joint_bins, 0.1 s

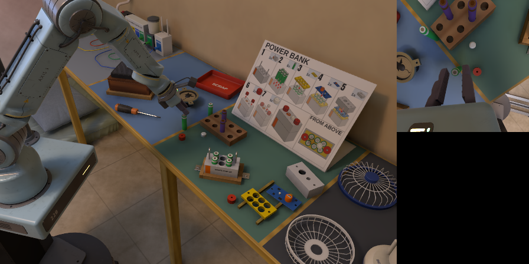R joints -23 35 32 119 -109 35 -76, 459 365 100, 53 22 -82, 39 -92 0, 27. Torso joints 500. Base. Camera 706 -487 725, -18 76 -63, 97 23 0

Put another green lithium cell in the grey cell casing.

127 129 128 128 126 129 130 95 128 128 128 128
